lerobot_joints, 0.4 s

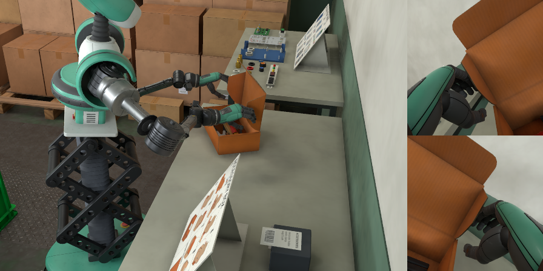R joints 67 60 -90 121 -26 -58 108, 559 -147 144, 70 14 -71, 71 -1 70, 36, tips 15 21 124, 22 72 126, 4 73 125, -12 73 122, -27 75 109. L joints 5 15 -14 119 -12 -34 30, 567 139 144, 70 -14 -70, -71 0 -71, 36, tips 15 -21 124, 21 -72 125, 4 -73 126, -12 -73 122, -28 -75 109. Torso joints 248. Base. Camera 8 -1671 993, 21 84 -49, 97 -24 2
{"right_j1.pos": 66.8, "right_j2.pos": 59.9, "right_j3.pos": -90.3, "right_j4.pos": 121.3, "right_j5.pos": -26.2, "right_j6.pos": -58.1, "right_j7.pos": 107.6, "right_grip.pos": 38, "right_thumb_x.pos": 15.1, "right_thumb_y.pos": 21.4, "right_thumb_z.pos": 124.3, "right_index_x.pos": 21.8, "right_index_y.pos": 72.4, "right_index_z.pos": 125.9, "right_middle_x.pos": 4.0, "right_middle_y.pos": 72.8, "right_middle_z.pos": 125.1, "right_ring_x.pos": -12.2, "right_ring_y.pos": 72.7, "right_ring_z.pos": 121.9, "right_little_x.pos": -27.4, "right_little_y.pos": 75.1, "right_little_z.pos": 109.3, "left_j1.pos": 5.2, "left_j2.pos": 14.7, "left_j3.pos": -14.1, "left_j4.pos": 119.4, "left_j5.pos": -11.6, "left_j6.pos": -34.2, "left_j7.pos": 30.5, "left_grip.pos": 38, "left_thumb_x.pos": 14.9, "left_thumb_y.pos": -21.2, "left_thumb_z.pos": 124.4, "left_index_x.pos": 21.5, "left_index_y.pos": -72.0, "left_index_z.pos": 125.3, "left_middle_x.pos": 4.0, "left_middle_y.pos": -72.5, "left_middle_z.pos": 125.6, "left_ring_x.pos": -12.3, "left_ring_y.pos": -72.9, "left_ring_z.pos": 121.7, "left_little_x.pos": -27.9, "left_little_y.pos": -74.6, "left_little_z.pos": 109.3, "t1.pos": 247.7, "forward.pos": 0.0, "left.pos": 0.0, "turn_left.pos": 0.0}

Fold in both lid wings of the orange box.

{"right_j1.pos": 65.7, "right_j2.pos": 68.5, "right_j3.pos": -87.9, "right_j4.pos": 118.3, "right_j5.pos": -29.0, "right_j6.pos": -46.9, "right_j7.pos": 112.7, "right_grip.pos": 38, "right_thumb_x.pos": 15.2, "right_thumb_y.pos": 21.2, "right_thumb_z.pos": 124.3, "right_index_x.pos": 21.1, "right_index_y.pos": 71.9, "right_index_z.pos": 125.1, "right_middle_x.pos": 4.0, "right_middle_y.pos": 72.9, "right_middle_z.pos": 125.1, "right_ring_x.pos": -12.2, "right_ring_y.pos": 72.7, "right_ring_z.pos": 121.9, "right_little_x.pos": -27.6, "right_little_y.pos": 74.6, "right_little_z.pos": 109.4, "left_j1.pos": 6.1, "left_j2.pos": 25.4, "left_j3.pos": -8.7, "left_j4.pos": 116.3, "left_j5.pos": 0.1, "left_j6.pos": -29.8, "left_j7.pos": 30.9, "left_grip.pos": 38, "left_thumb_x.pos": 15.0, "left_thumb_y.pos": -21.2, "left_thumb_z.pos": 124.4, "left_index_x.pos": 21.0, "left_index_y.pos": -72.8, "left_index_z.pos": 125.4, "left_middle_x.pos": 4.0, "left_middle_y.pos": -72.6, "left_middle_z.pos": 125.6, "left_ring_x.pos": -12.3, "left_ring_y.pos": -73.0, "left_ring_z.pos": 121.7, "left_little_x.pos": -27.8, "left_little_y.pos": -74.8, "left_little_z.pos": 109.3, "t1.pos": 247.7, "forward.pos": -0.1, "left.pos": 0.0, "turn_left.pos": 0.0}
